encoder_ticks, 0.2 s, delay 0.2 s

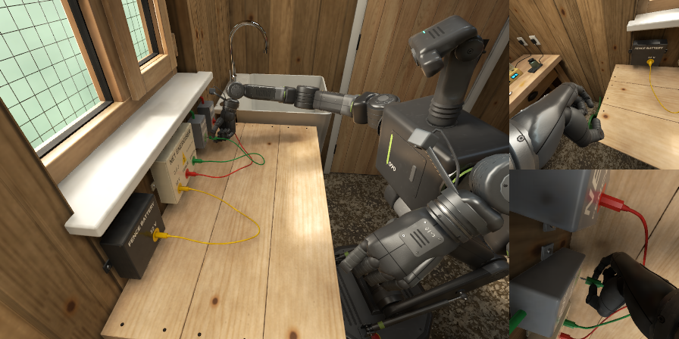R joints 82 59 -59 64 93 -77 126, 648 -416 69, 58 71 -41, -16 -39 -91, 2, tips 18 34 106, 20 57 108, 7 45 62, -10 43 56, -22 42 51. L joints 108 80 -53 128 88 -95 79, 409 301 262, 16 -34 -93, -91 -42 0, 13, tips 17 -27 107, 17 -66 107, 7 -43 74, -10 -40 66, -22 -39 59. Torso joints 174. Base. Camera 607 522 641, -11 -78 -62, -99 14 -1
2982,2714,1380,2780,3111,1170,3482,2,18,34,106,20,57,108,7,45,62,-10,43,56,-22,42,51,3282,2955,1439,3508,3051,970,2951,13,17,-27,107,17,-66,107,7,-43,74,-10,-40,66,-22,-39,59,174,0,0,2048

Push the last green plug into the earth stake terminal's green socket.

2993,2693,1380,2742,3105,1163,3466,0,20,46,100,21,44,101,7,45,62,-10,43,56,-22,42,51,3282,2955,1440,3509,3052,970,2951,13,18,-27,107,17,-66,107,7,-44,73,-10,-40,65,-22,-40,59,174,0,0,2048
